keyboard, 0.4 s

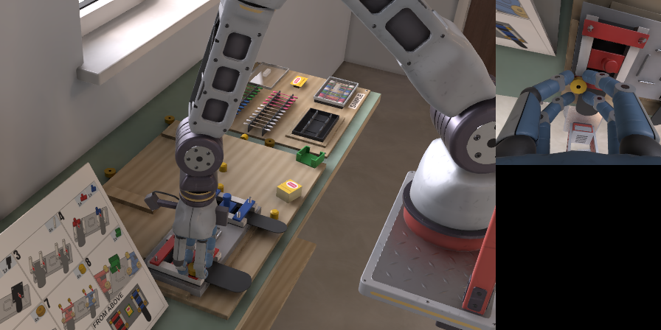R -42 824 897, -1 100 0, 20 0 98, 11, tips 19 -13 146, 18 14 146, -18 13 147, -18 -14 146. Camera 899, 4 56 83, 100 -6 0

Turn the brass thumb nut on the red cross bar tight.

> f1 q51 x1
